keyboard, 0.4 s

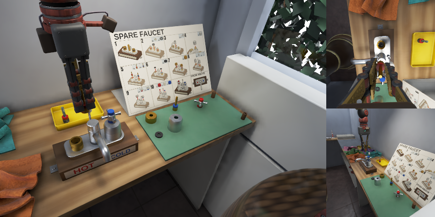R -165 283 369, 1 100 1, -53 0 85, 18. Camera 1350, 5 62 78, 100 -9 0

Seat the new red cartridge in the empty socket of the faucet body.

> a26 f60 s12 x6
